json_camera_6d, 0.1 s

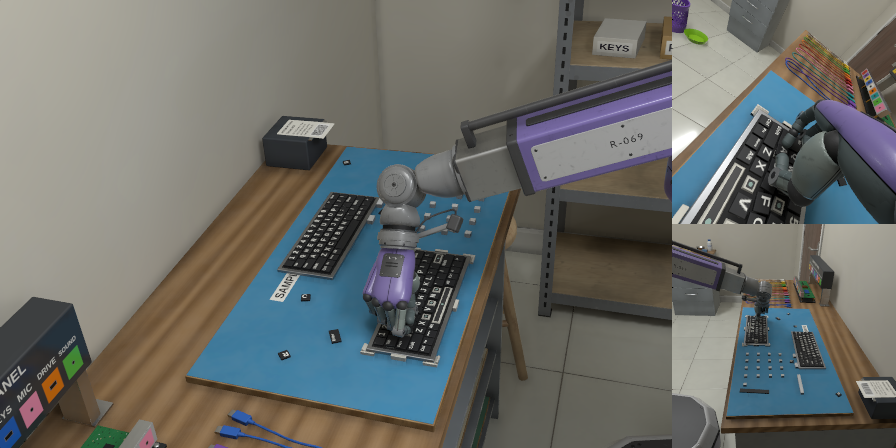R 113 171 1286, 17 85 50, -36 53 -77, 0, tips 18 35 105, 19 59 105, 7 32 71, -8 28 65, -17 31 57. Base. Camera 872, -8 -84 -54
{"arm": {"position": [0.113, 0.171, 1.286], "rotation": [0.919, 0.049, -0.391, -0.356, 0.529, -0.770], "gripper": 0.000, "thumb": [0.018, 0.035, 0.105], "index": [0.019, 0.059, 0.105], "middle": [0.007, 0.032, 0.071], "ring": [-0.008, 0.028, 0.065], "little": [-0.017, 0.031, 0.057]}, "base": [0.000, 0.000, 0.000]}

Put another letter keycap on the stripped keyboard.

{"arm": {"position": [0.114, 0.174, 1.288], "rotation": [0.918, 0.047, -0.393, -0.357, 0.529, -0.770], "gripper": 0.000, "thumb": [0.018, 0.039, 0.101], "index": [0.020, 0.053, 0.102], "middle": [0.007, 0.032, 0.071], "ring": [-0.008, 0.028, 0.064], "little": [-0.016, 0.031, 0.058]}, "base": [0.000, 0.000, 0.000]}
